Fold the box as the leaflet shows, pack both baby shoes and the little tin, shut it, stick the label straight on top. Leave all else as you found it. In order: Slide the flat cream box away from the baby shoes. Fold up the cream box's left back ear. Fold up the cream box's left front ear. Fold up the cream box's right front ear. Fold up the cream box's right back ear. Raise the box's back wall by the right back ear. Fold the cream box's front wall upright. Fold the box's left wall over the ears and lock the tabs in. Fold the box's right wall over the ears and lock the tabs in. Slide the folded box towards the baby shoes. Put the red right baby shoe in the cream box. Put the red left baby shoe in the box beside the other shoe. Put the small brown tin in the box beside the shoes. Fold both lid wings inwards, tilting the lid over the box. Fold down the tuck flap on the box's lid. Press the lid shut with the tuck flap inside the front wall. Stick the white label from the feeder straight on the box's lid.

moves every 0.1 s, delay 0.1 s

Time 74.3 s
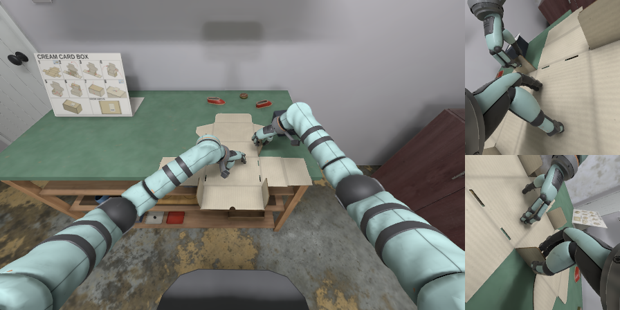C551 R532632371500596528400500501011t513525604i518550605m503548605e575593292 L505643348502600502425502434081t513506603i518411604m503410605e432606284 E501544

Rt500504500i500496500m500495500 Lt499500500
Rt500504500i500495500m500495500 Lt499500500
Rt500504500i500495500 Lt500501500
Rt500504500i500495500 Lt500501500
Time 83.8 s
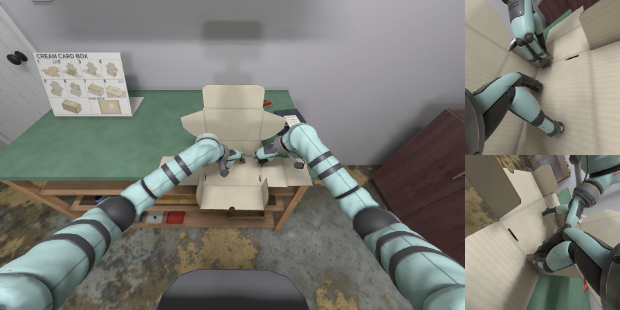C551 R531637350500596526400500500000t513531604i518541604m503542605e587606277 L504641346501600501425501434081t514506602i518411604m501412606e432605283 E501544

L498473465505502493500m502499499
L499478454507503490500
L499482449509503489500e477523462
L498484448509503488500m501499500e480523458
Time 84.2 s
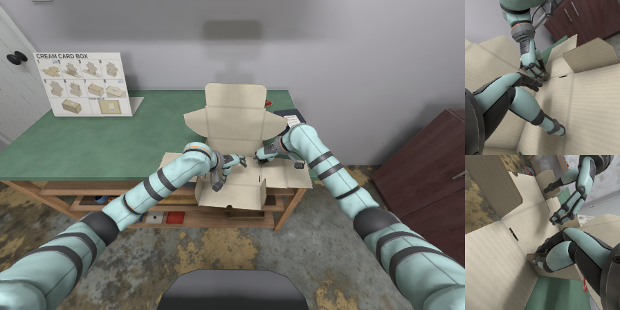C551 R531637350500596526400500500000t514532603i518542604m503542604e587606277 L504630331513599511424517437081t513510603i518411604m503411605e422610276 E501544

L500488454509504487500
L502493461509505486500
L504498469508506485500
L505502476508507485500
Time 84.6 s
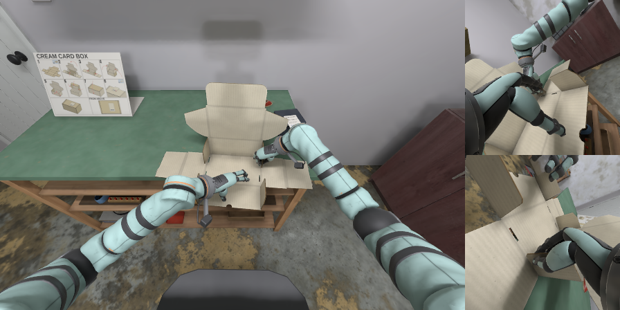C551 R532637350500596526400500500000t514532603i518542604m503541604e587606277 L505626313533592523426540446081t513510603i518411604m504410605e415619258 E501544

L506505481508507485500
L506507484507507485500
L506507485507507485500
L507507485508507485500
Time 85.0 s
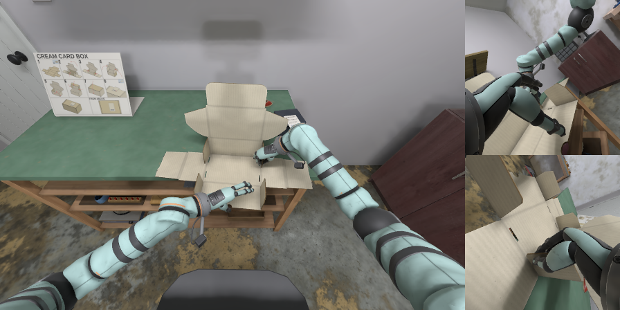C551 R532637350500596526400500500000t514532603i518542604m503541604e587606277 L509628305555578528433562459081t513510603i518411604m504410606e408620246 E501544

L507507485508507484500
L506506486508507484500
Rt505519492m501491495 L506508486507507485500
L507510486507507485500
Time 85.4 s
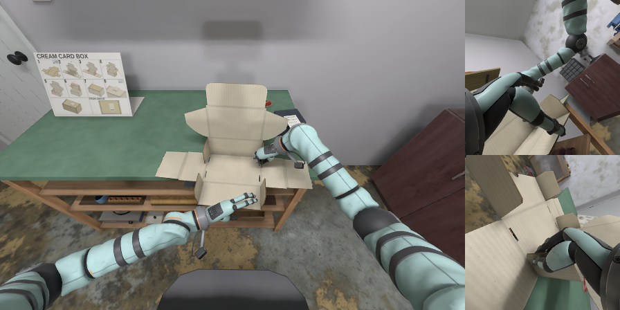C551 R532637350500596526400500500000t514532603i518542604m503541604e587606277 L512631299574559531446580475081t513510603i518411604m504410606e402615249 E501544

L508519488507506486500
L510529491506506489500
L510534495503504493500
L508536499
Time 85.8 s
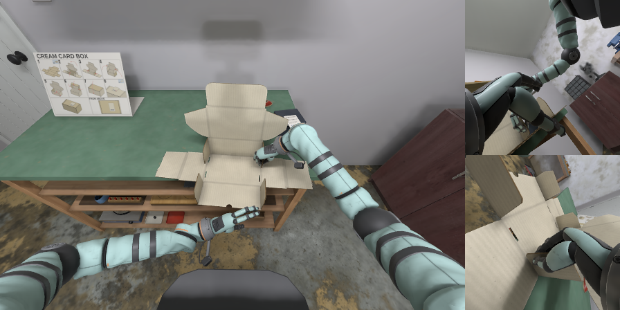C551 R532638350500596526400500501000t514532604i518542604m505541604e587606277 L516642294586542528460591487081t513510603i518411604m504410606e405613258 E501544

L507536501
L507536502
L506530502
L504522501
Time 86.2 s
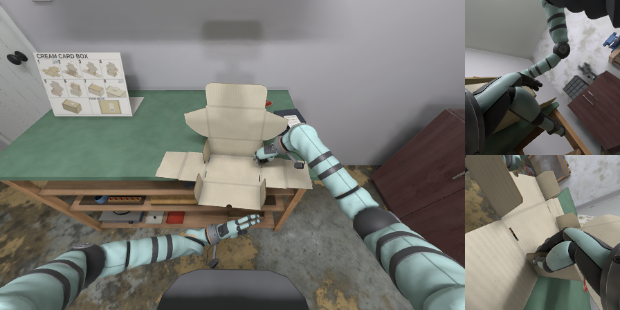C551 R532638350500596526400500501000t514532604i518542604m505541604e587606277 L519658295588540528462592488081t513510603i518411604m504410606e417618260 E501544

L502511501
L500503500
hold
hold
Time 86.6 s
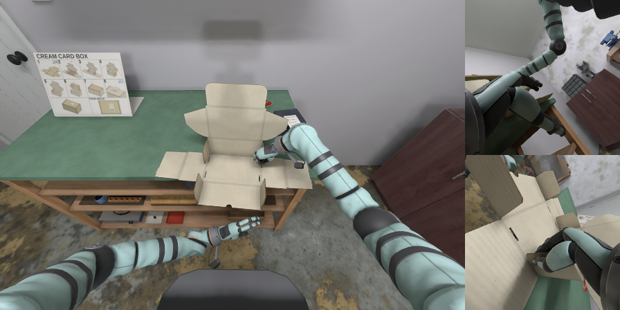C551 R531638350500596526400500501000t514532604i518542604m505542604e587606277 L520663295587540528462591488081t513510603i518411604m504410606e421620260 E501544

hold
hold
hold
Ri499494498m499491496
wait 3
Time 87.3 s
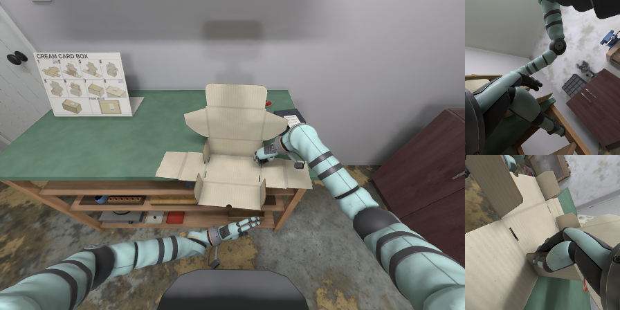C551 R532638350500596526400500501000t514532604i518542605m506542605e587606277 L520663295587541528461591487081t513510603i518411604m504410606e421620260 E501544

hold
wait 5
Rm498490494
hold
hold
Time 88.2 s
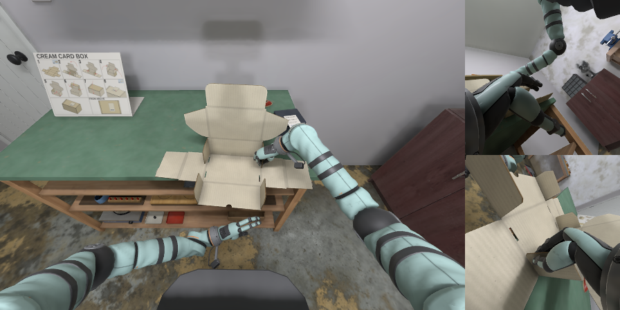C551 R531638350500596526400500501000t514532604i518542605m503542605e587606277 L520663295587541528461591487081t513510603i518411604m504410606e421620260 E501544

Rm502492496
hold
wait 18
Rt504519492m502491495
hold
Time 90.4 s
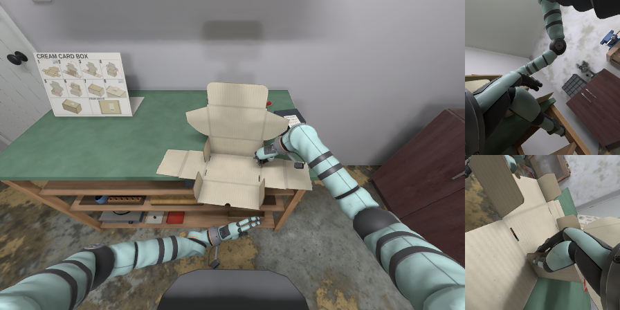C551 R531638350500596526400500501000t513532604i518543605m502541605e587606277 L520663295587541528461591487081t513510603i518411604m504410606e421620260 E501544

hold
hold
hold
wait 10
L499498507500502500500
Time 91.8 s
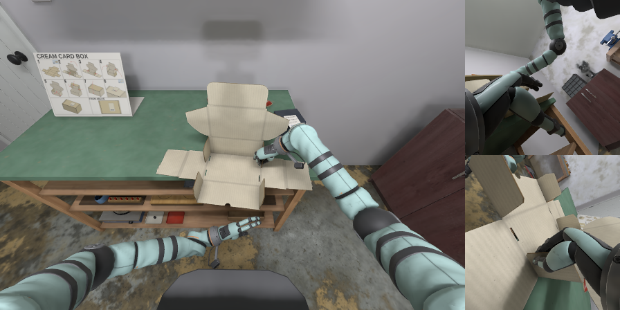C551 R532638350500596526400500501000t513532604i518543605m504542605e587606277 L520663295587541528461591487081t513510603i518411604m504410606e421620260 E501544

L497498515500505500500
L495499520500506500500
L495497522500506500500
L496489517500504501500
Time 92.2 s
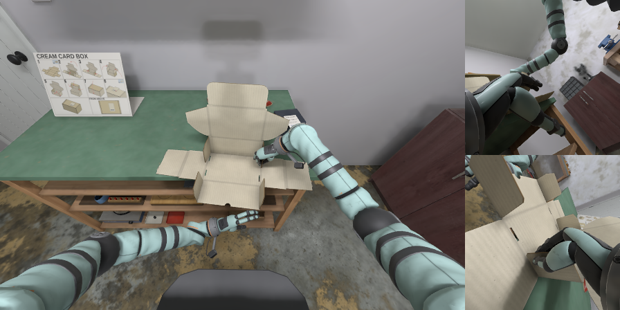C551 R531638350500596526400500501000t514532604i518543605m504542605e587606277 L518662302589540521461591490081t513510603i518411604m504410606e423618266 E501544

L497482510500500502500
L498478504499496503500
L499476501499494503500e480493498
L500475501499493503500m499499499
